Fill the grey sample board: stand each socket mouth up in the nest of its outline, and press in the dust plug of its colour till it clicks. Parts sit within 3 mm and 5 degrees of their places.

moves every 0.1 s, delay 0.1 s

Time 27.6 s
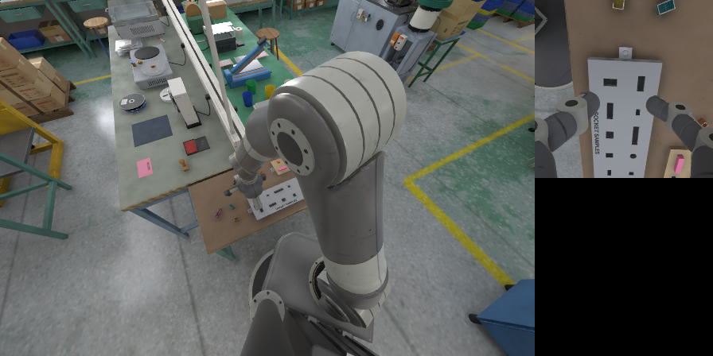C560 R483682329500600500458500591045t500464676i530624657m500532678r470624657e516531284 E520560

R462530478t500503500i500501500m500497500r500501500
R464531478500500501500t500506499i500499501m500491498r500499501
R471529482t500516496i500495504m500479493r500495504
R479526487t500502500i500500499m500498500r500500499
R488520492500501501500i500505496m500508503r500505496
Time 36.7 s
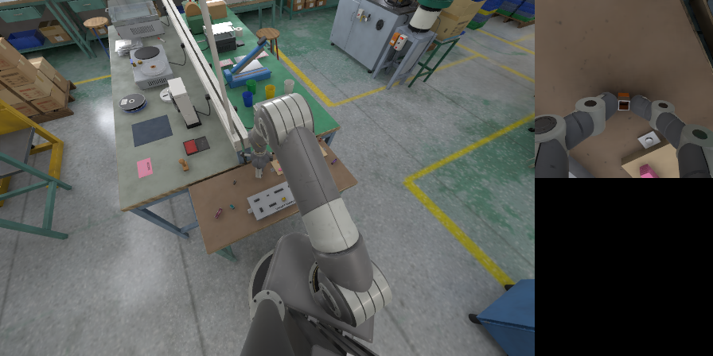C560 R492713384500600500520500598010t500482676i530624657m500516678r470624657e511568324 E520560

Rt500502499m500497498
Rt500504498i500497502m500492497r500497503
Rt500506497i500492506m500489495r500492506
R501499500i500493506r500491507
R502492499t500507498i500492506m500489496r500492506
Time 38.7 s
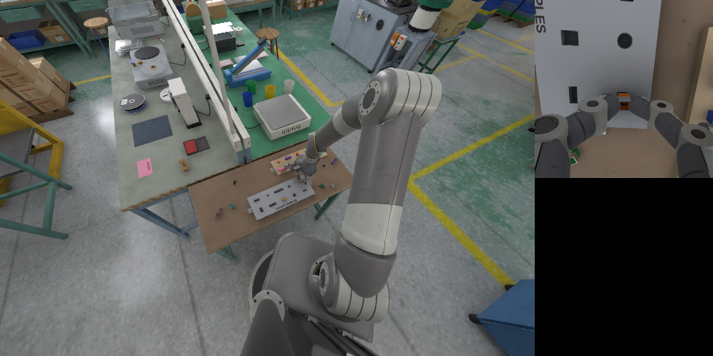C560 R545707369489599495457500590007t500484675i530599675m500515678r470594676e560553322 E520560

hold
hold
R499502499
R499503499501500500500
R500503500
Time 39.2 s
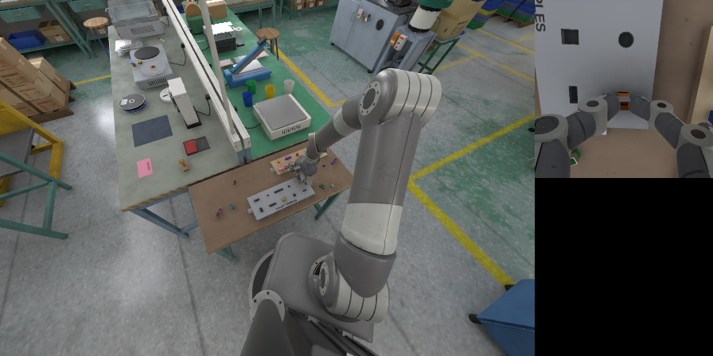C560 R545707368489599495457500590007t500484675i530599675m500515678r470594676e561553322 E520560

R501503500501500499500
R500504499503500494500
R497503498505500490500
R496501499504500492500
hold
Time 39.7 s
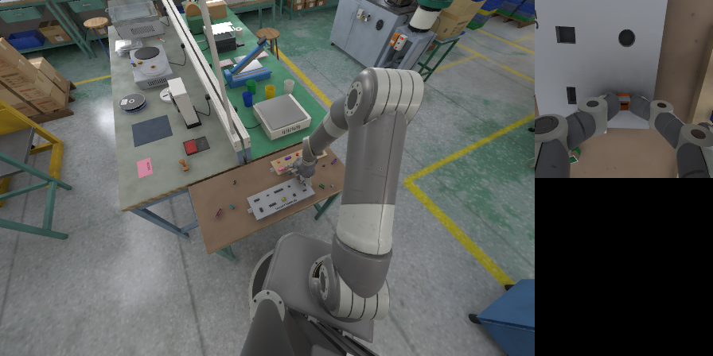C560 R545708368498600501457499590007t500484675i530599675m500515678r470594676e553552322 E520560

hold
Rt500504499i500499500m500491497
Rt500501500m500497499
Rt500499500i500501500m500501500
Rt500498500i500501500m500502500
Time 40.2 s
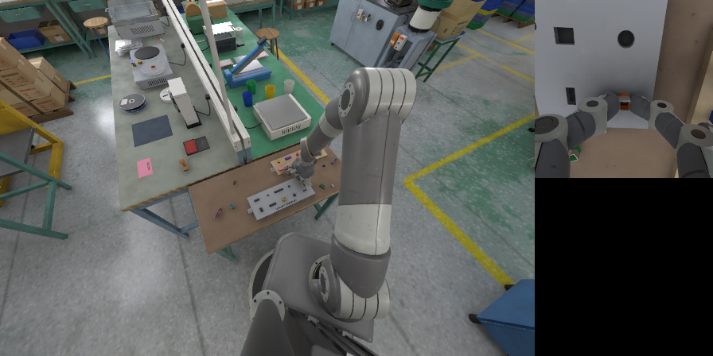C560 R545708368499600501457499590008t500484675i530598675m500516678r470594676e550552322 E520560

Rt500496500m500503500
Rt500495500m500504500
Rt500490501i500512492m500508500r500513493
Rt500488501i500519488m500509500r500517491
Rt500489501i500520487r500522487
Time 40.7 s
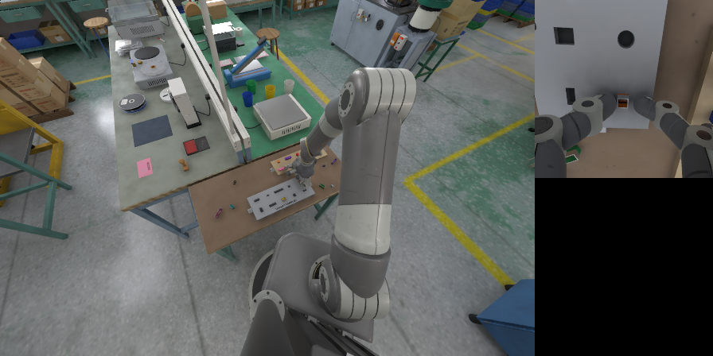C560 R545708368499600501457499590021t500478675i530605671m500522678r470601673e550552322 E520560

Rt500491501i500513490m500502500r500514491
R500500499t500493501i500507494m500499500r500510493
R500494499r500508494
R502487499500503500500t500497501r500506495
R513486498500513500500t500503500i500504497
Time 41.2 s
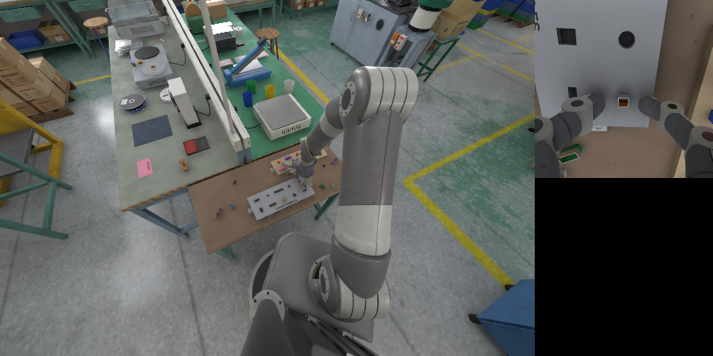C560 R545707368499600501458499591034t500468676i530622660m500525678r470622659e550551321 E520560

R524491496500524500500t500505500
R533495495500532500500r500501499
R537497494499536500500
R538499493499537500500
R538500493500537500500
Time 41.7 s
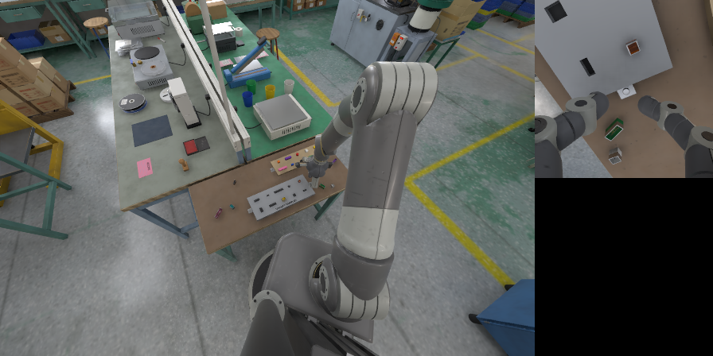C560 R560703366500600501510499599030t500472676i530625657m500525678r470624657e553547318 E520560

R534501494500534500500
R528501495500528500500
R520503496500520500500
R513503498500512500500
R506502499500506500500
